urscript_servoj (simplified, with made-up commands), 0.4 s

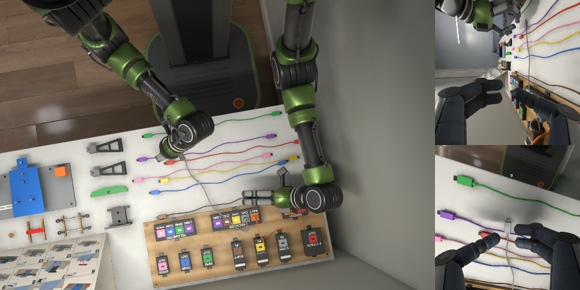R joints -35 -13 115 -41 -108 -87, 350 -116 38, 0 0 -100, -36 93 0, 21, tips 0 -20 130, 12 18 131, -12 18 131. L joints 2 14 81 35 -99 -99, 525 44 116, -16 -95 -25, 9 24 -97, 14, tips 0 16 129, 12 -15 130, -12 -15 130. Torso joints 681. Base. Camera 461 -22 1401, -7 2 -100, 17 98 0
right: servoj([-0.6144, -0.2246, 2.0028, -0.7159, -1.8839, -1.5135])
right: rq_move(213)
right: set_thumb([0.000, -0.020, 0.130])
right: set_index([0.012, 0.018, 0.131])
right: set_middle([-0.012, 0.018, 0.131])
left: servoj([0.0405, 0.2459, 1.4152, 0.6186, -1.7304, -1.7195])
left: rq_move(227)
left: set_thumb([0.000, 0.016, 0.129])
left: set_index([0.012, -0.015, 0.130])
left: set_middle([-0.012, -0.015, 0.130])
set_torso([0.681])
set_base([0.000, 0.000, 0.0000])

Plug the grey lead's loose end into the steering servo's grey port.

right: servoj([-0.6093, -0.2198, 1.9973, -0.7154, -1.8799, -1.5172])
right: rq_move(214)
right: set_thumb([0.000, -0.019, 0.130])
left: rq_move(226)
set_base([0.000, 0.000, -0.0003])
